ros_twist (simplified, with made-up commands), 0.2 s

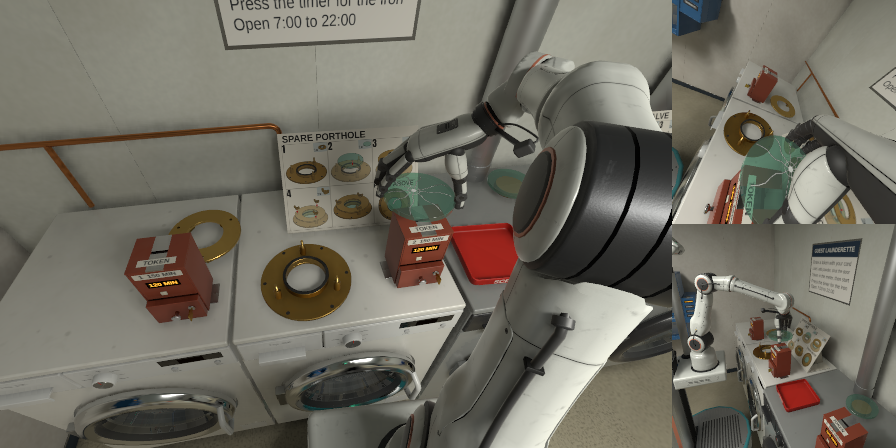R 537 -93 1122, 1 3 -100, 33 95 3, 136, tips 21 -19 173, 30 154 174, 6 154 176, -17 148 173, -40 147 146. Base. Head -6 46. Camera 22 148 1587, 69 -7 -72, -10 -99 0

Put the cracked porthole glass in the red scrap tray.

twist: {linear: {x: -0.001, y: -0.006, z: 0.000}, angular: {x: 0.00, y: 0.00, z: 0.00}}
gripper: {position: 0.136}
thumb: {thumb_x: 0.000, thumb_y: 0.000, thumb_z: 0.000}
index: {index_x: 0.000, index_y: 0.000, index_z: 0.000}
middle: {middle_x: 0.000, middle_y: 0.000, middle_z: 0.000}
ring: {ring_x: 0.000, ring_y: 0.000, ring_z: 0.000}
little: {little_x: 0.000, little_y: 0.000, little_z: 0.000}
cmd_vel: {linear: {x: 0.009, y: -0.293}, angular: {z: 0.00}}
head: {pan: 0.00, tilt: 0.00}
